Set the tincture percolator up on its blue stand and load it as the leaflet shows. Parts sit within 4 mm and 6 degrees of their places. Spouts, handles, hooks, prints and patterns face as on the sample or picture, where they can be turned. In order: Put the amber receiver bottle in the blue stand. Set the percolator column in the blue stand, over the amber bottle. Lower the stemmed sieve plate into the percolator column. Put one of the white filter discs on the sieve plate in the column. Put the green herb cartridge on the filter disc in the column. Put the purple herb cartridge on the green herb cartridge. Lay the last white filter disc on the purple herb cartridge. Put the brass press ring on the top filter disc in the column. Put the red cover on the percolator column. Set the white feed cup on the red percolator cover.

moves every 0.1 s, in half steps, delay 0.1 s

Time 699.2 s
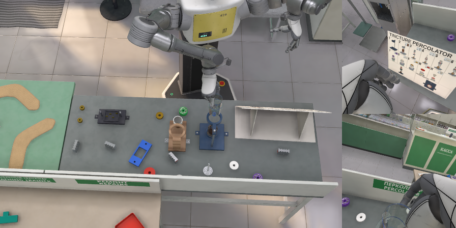C564 R542912470530595490470500404034t514516626i516585627m507549567r489546560e461817499 L619884534453587516430452553103t509510633i525388635m506387635r489387631e688847596

R499550502500484500500t500513498
R496526502500490500500t500513498
R497508505t500514498
Rt500514498
Rt500514498
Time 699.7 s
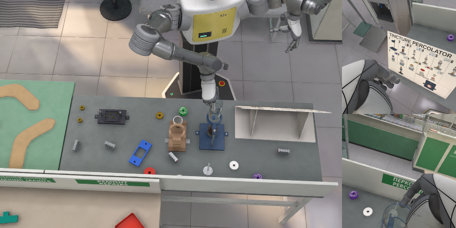C564 R543922470532595494480500402034t514516626i516585627m507549567r489546560e463823494 L618884534453587516430452553103t509510633i525388635m506387635r489387631e688847596

R497500501t500514498
R497508498499500497500t500514498
R497518498498500496500t500514498
R497526501t500514498
R496532502t500514497
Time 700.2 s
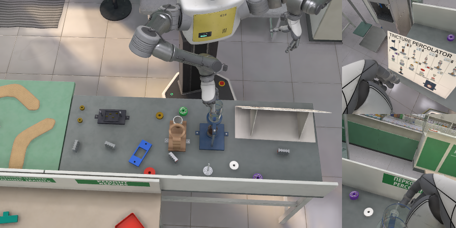C564 R543924469533594493480500402034t514516626i516585627m507549567r489546560e463825493 L618884534453587516430452553103t509510633i525388635m506387635r489387631e688847596

R498542503t500514497e521526478
R498552503t500514498e526532474
R499552502t500513498e524536473
R497548501t500513498e519536474
R496536502t500513498e514530481
